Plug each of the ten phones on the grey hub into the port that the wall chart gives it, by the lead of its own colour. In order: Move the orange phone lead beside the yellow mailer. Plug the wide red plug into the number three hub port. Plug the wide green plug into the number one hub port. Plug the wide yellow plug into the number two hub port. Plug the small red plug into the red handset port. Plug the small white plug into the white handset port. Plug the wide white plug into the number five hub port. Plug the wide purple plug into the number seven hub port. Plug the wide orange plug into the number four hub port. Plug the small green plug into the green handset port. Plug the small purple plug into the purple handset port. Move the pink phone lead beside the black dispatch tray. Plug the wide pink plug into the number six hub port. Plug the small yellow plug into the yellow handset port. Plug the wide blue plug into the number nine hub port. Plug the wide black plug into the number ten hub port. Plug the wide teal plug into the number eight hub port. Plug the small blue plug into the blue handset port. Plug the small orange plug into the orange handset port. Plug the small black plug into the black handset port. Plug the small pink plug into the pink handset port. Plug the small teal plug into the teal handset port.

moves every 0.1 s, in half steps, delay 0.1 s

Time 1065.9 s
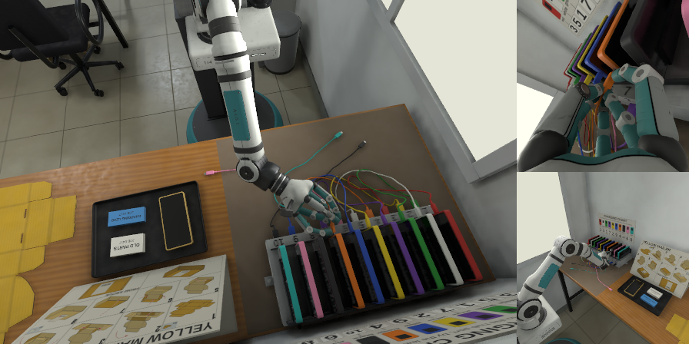C567 R545669289584516447497597526000t500492647i534489646m503500648r496509648l490498648e475588393

R499498496
Rt500508496i494503498m491492494r507487492l514503492
Rt500509495i493503497m491491493r508486491l515503491
Rt500510495i491503497m490490492r509485490l516503490
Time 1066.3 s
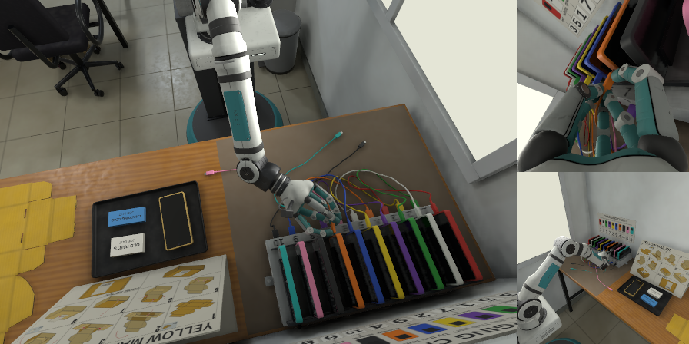C567 R545669289584516448497597526000t500493647i533489646m503500648r496509648l490499648e475588392

hold
hold
R499498502
R498498507
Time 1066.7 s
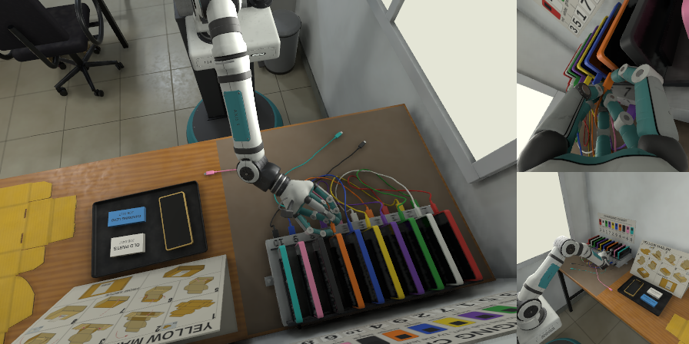C567 R545670289583516447497597526000t500493647i533488646m503499648r496509648l490499648e475588392

R496498507
R495498505t500507496i495502498m492494495r506488493l512502493
R497500503
hold
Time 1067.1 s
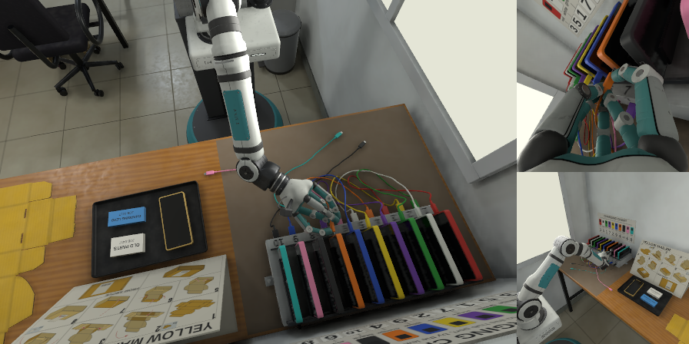C567 R545670289583516447497597526000t500492647i534488646m503500648r496509648l490498648e475588393

R500498498
R499496496
R499498496
R499498494
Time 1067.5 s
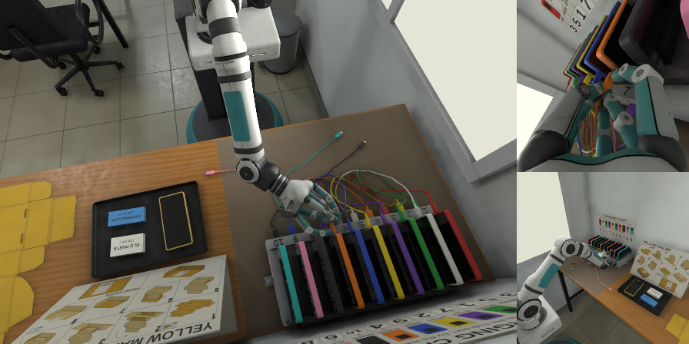C567 R545670289584516448497597526000t500492647i534488646m503500648r496509648l490498648e475588392

hold
Rt500509495i494503498m491492494r507487492l514503492
R500496498t500510494i493503497m490491492r508486490l515503491
Rt500511494i491503497m489489492r509485490l516504490
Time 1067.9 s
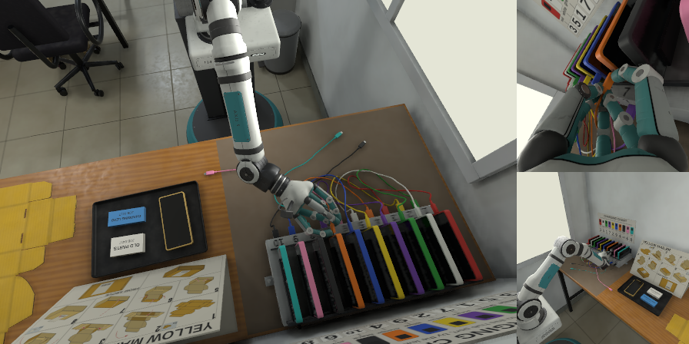C567 R545670288584516448497597526000t500492647i533489646m503500648r496509648l490498648e475589392

hold
hold
R498496499500506500500
R496496499500514500500
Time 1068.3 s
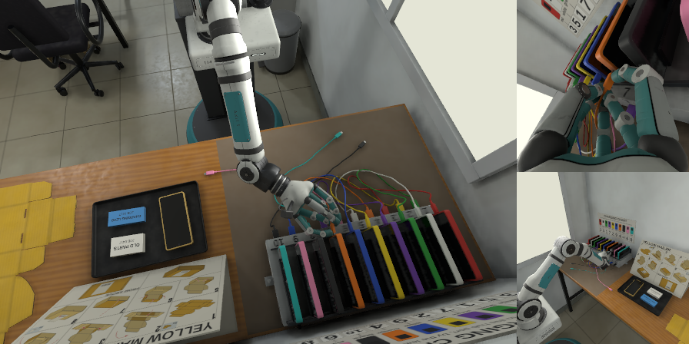C567 R545670288583517446498596526000t500492647i533489646m503500648r496509648l490499648e475588393

R496496499500516500500
R494496499500518500500
R496496499500518500500t500509495i497501499m491491493r507486491l514503492
R498496499500518500500t500507496i502500500m492493495r505488493l511502494
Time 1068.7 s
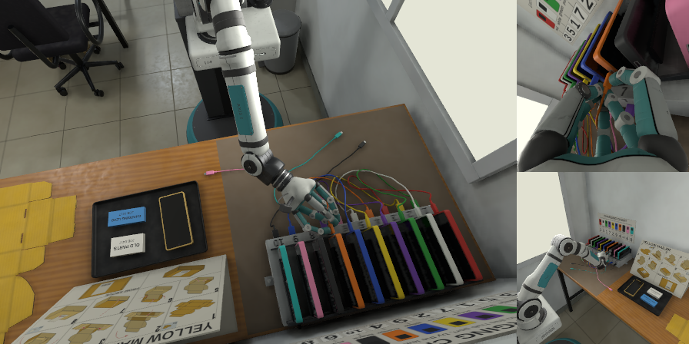C567 R545670288576517437501596526000t500492647i527491644m503500649r496510648l491499648e477586395

R496496499500518500500
R496496499500516498500t500508496l512502494
R496496501500516498500t500509495i500500501m491492494r506487492l512502493
R496498501500516500500t500503499i504499503m497501500r501494500l505500500
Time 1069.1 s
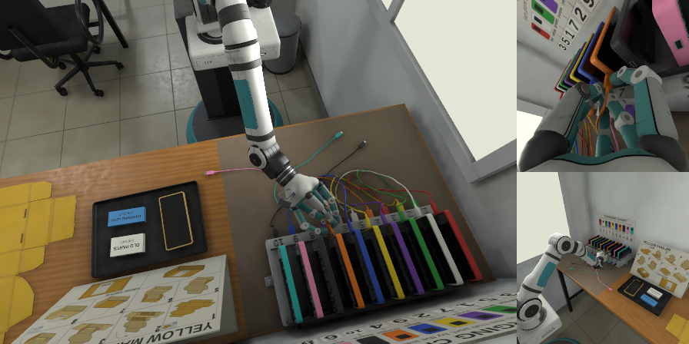C567 R544670287568516428504596526000t500491648i529491644m504501649r496510648l491498648e479584397

Rt500507499i500500502m496499498r503491499l508501500
R497498503500504500500i499500502l509502499
Rt500509499i496501501r505490497l510502497
Rt500509498i496501500r505490496l510502496
